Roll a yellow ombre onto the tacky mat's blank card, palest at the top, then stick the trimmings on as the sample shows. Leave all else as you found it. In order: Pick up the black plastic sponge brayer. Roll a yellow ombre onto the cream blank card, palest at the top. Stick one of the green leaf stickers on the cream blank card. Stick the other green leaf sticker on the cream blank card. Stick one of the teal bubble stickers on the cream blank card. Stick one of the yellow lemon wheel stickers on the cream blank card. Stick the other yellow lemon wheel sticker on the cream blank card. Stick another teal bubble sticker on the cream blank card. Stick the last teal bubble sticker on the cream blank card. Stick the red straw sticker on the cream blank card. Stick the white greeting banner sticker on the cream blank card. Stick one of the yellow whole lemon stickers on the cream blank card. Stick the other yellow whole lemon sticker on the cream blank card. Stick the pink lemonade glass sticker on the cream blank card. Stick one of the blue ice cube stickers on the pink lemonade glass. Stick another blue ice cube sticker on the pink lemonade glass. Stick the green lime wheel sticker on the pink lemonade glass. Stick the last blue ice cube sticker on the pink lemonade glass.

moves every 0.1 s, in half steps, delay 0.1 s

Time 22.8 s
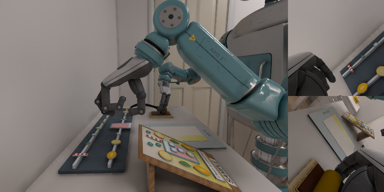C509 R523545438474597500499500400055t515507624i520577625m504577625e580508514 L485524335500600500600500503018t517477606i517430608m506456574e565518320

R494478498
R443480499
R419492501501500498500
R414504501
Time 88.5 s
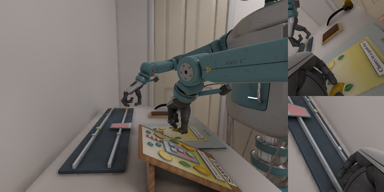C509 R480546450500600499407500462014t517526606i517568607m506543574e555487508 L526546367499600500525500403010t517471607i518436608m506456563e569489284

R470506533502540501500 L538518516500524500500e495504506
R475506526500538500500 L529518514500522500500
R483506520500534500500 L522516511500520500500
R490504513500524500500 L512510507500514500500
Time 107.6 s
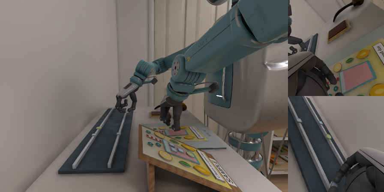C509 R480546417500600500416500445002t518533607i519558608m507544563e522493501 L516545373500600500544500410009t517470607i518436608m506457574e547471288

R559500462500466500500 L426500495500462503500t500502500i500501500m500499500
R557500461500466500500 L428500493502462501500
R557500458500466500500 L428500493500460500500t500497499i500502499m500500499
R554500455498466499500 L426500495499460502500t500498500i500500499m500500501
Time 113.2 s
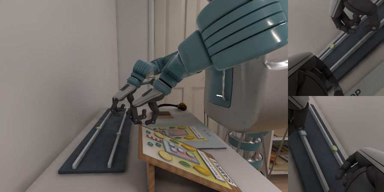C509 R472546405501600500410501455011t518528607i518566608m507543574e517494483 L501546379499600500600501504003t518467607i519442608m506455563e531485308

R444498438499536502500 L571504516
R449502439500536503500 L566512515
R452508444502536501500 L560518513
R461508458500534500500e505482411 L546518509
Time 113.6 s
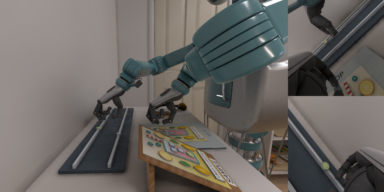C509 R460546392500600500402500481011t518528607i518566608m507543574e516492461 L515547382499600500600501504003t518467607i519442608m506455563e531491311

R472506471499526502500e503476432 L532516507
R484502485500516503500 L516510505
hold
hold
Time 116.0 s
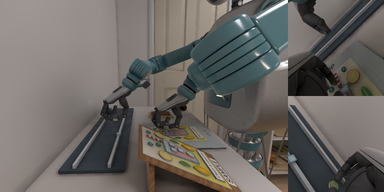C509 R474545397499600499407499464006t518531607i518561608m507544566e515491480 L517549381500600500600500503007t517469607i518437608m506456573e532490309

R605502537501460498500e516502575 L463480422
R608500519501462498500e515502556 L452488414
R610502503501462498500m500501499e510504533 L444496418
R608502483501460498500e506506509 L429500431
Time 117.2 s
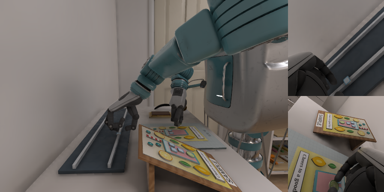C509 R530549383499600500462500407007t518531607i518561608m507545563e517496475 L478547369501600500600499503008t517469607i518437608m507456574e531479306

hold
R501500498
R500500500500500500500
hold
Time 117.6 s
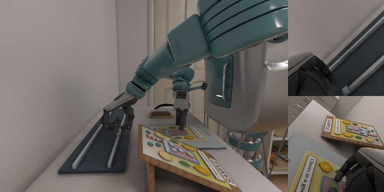C509 R531550382500600500467500406007t518531607i518561608m507545563e517496474 L476547370500600500600500503008t517469607i518437608m507456574e531479306

R500506500 L500508503
R500516500 L500520510
R500522500t499505497 L500524513
R500518500 L500516507
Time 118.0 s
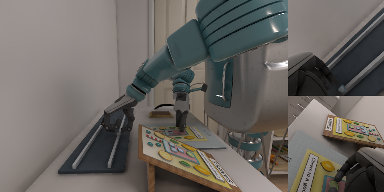C509 R531552382500600500467500406007t518531607i518561608m507545563e517497475 L476550372500600500600500503008t517469607i518437608m507456574e530481308

R500510500t500503499i501496499 L499508502t500495500i501505500
Rt501500500i500499500 L500504500
R500500500t501499500i500501500 Li500505500
R500494500t500498500i499502500 Lt500502500i500505500
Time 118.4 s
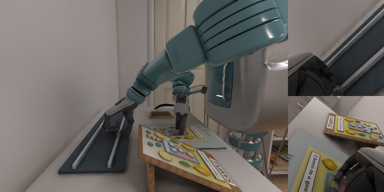C509 R531553382500600500467500406007t518531607i518561608m507545563e518498475 L476551372500600500600500503002t517466607i518441608m507456574e530482308

R502492507504500498500t500497500i500503500 Lt500502499i500501499
R507494520510500497500t500499500i500503500m500499503 Lt501499498i501503498m500500498
R508500523511500496500m500500506 L501498498t501496497i501504497m500500497
R505506514m500500506 L500494500t501496498m500500497
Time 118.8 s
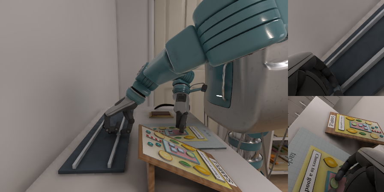C509 R532553385502600505467505406010t518529607i518564608m507544566e517496475 L476551372500600500600500503003t518467606i519442608m507456573e530482308

R502508504m500500506 L504490501502508501500t500495498i501506497m500500497e502484491
Rt500501500m500499505 L510488503502520501500m500500497e506482485
R498500503499498502500t499501500 L520484503500530500500m500500497
R492490507492494504500 L531480506500536500500t500494497m500500497
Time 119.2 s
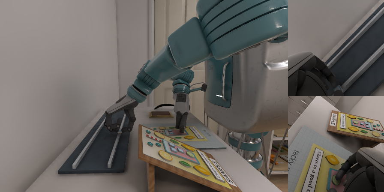C509 R532553385502600505467505406009t518530607i518565608m507543573e517496476 L478549372500600500600500491003t518467607i519442608m507456569e531479305

R485480514489496504500t499494501i499506500 L538480506500538500500
R479472524493502502500t498489500i498511499 L543486510500538500500m500500497
R474472541498512499500t498487503i498515504m500500501e496474545 L546494509500536500500
R465476556500520500500t497485510i498516512 L546498509500536500500m500500497
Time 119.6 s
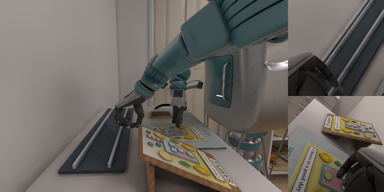C509 R528548390500600500466500406025t516520608i516576609m507543574e517493484 L487546374499600500594501465003t518467607i519442608m507456565e536476299

R458480566500528500500t499485515i499517516 L544498508501538498500
R455486569500532500500t501482513i500514511 L544500508501538498500
R455486566500536500500t503488507 L546500509500536500500m500499499e511482486
R453482562502538501500t501494502 L546500509500536500500
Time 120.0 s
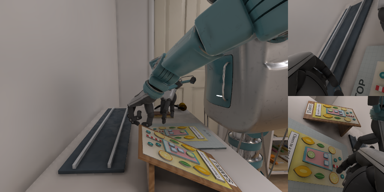C509 R519544404500600499446499416055t516499624i515595625m507543574e520491497 L496546376499600500581501441003t518467607i519442608m507456563e539474296

R452478557503540500500t500498500 L546500509498538499500
R447474550501540498500t498499500 L545502507498538499500
R443470545500538500500e505476526 L547502508501536498500
R441468541500538500500 L544500508501536498500
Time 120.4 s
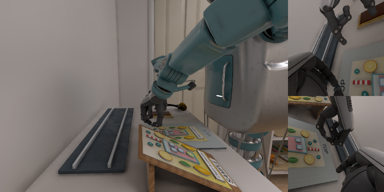C509 R508539415500600500424500435057t515498625i515596625m507543574e522488505 L506546377499600500562500421003t518467607i519442608m507455563e541471294

R442466534502538501500 L546500509500538500500
R440466530502538501500 L544500508500538500500
R436464525500538500500 L544504508498536499500
R433464522500538500500 L544508508498536499500
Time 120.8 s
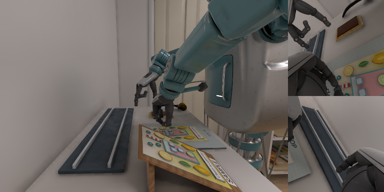C509 R496532422500600500409500458057t515497625i515596625m507543574e521484506 L515546379499600500539500408003t518467607i519442608m507455563e540467293

R438468519500538500500e486478485 L543512510500538500500
R445470513502538501500 L541516509501538498500e485488514
R457476507502538501500 L532516507501534498500e488498513
R469484504500536500500 L522512504500530500500e492504507
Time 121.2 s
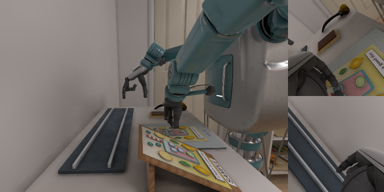C509 R484525425500600500401500484057t515497625i515596625m507543574e518480502 L523549381500600500513500401003t518467607i519442608m507455563e538465296

R483490502500528500500 L513508502500522500500e495504504
R493496502 Le498506503
L502502501
hold
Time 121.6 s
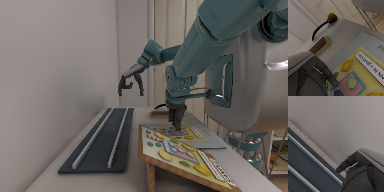C509 R482524425500600500400500497057t515497625i515596625m507543574e517480499 L525550381500600500504500400003t518467607i519442608m507455563e537466297

hold
L500510500
L502520501500502500500e499520502
L502520501e500526503
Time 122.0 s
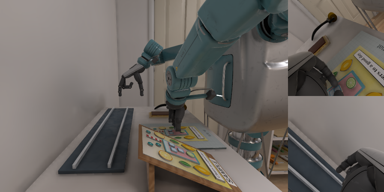C509 R482524425500600500400500497057t515497625i515596625m507543574e517480499 L525552381500600500503500400003t518467607i519442608m507455563e537468297

L499514502t500495497i500504498e504522498
Lt500498499i500501499
Lt500501500i500499500
L500496500t500502500i500499500
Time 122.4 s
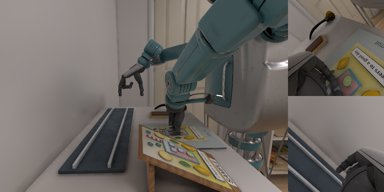C509 R482524425500600500400500496057t515497625i515596625m507543574e517480499 L525554382500600500503500400003t518467606i518441608m507455563e538470297

L501490498497500500500i500499500
L501492486493500500500i500498500m500501503
L500498477488500499500t500499500m500501506
L500504483t500499500m500500506
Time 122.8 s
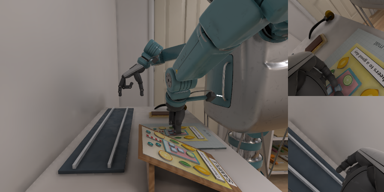C509 R482524425500600500400500496057t515497625i515596625m507543574e517480499 L525552379500600496503496400005t518468606i518440608m507456566e538469296

L500508493496500499500m500500506
L501508498m500500505
L501504498500500500500
L501494498506500499500i499499501
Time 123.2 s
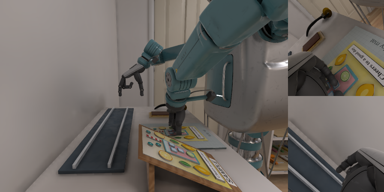C509 R482524425500600500400500496057t515497625i515596625m507543574e517480499 L525553378500600494503494400005t518467606i518440607m507456573e538469296

L501482496510498500500t500503500i499495501
L495468486509488502500t499508501i498490500m500500501
L492458474504478501500t499513501i499487500
L485442454502472501500t498514504i498485504
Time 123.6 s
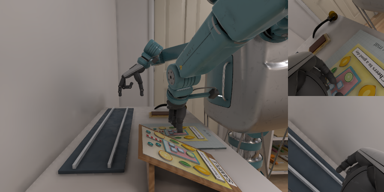C509 R482524425500600500400500496057t515497625i515596625m507543574e517480499 L525547376500600500511500401017t517475607i517430608m507456574e544467290

L480428437500470500500t497515510i498484512
L477420430500468500500t499515514i499483516
L479418432500468500500t501516513i500486512
L479420434500468500500t503513507
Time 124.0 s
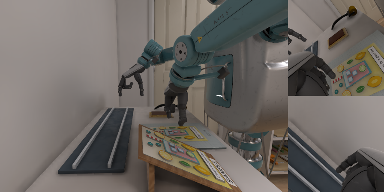C509 R482524425500600500400500496057t515497625i515596625m507543574e517480499 L520531362500600500533500406049t515495622i515407624m507456574e562461280

L481428438498470499500t501507503i500497501
L486442452498474499500
L490460467500478500500t498500500
L493480482500486500500
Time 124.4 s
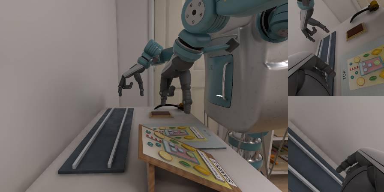C509 R482524425500600500400500496057t515497625i515596625m507543574e517480499 L517518352500600500551500414057t516502625i515404626m507456574e575461276

hold
hold
hold
hold
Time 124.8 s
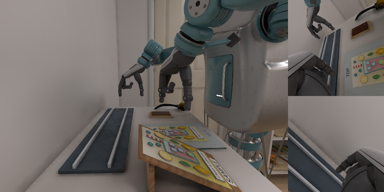C509 R482524425500600500400500496057t515497625i515596625m507543574e517480499 L517518351500600500553500415057t515502625i515404626m507456574e575461276

hold
hold
hold
hold
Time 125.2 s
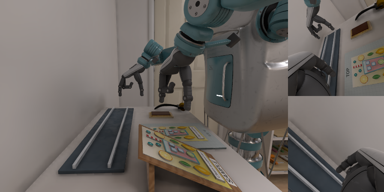C509 R482524425500600500400500496057t515497625i515596625m507543574e517480499 L517518351500600500553500415057t515502625i515404626m507456574e575461276

hold
hold
hold
hold
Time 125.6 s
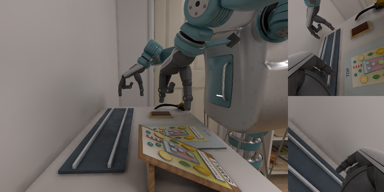C509 R482524425500600500400500496057t515497625i515596625m507543574e517480499 L517518351500600500553500415057t515502625i515404626m507456574e575461276

done
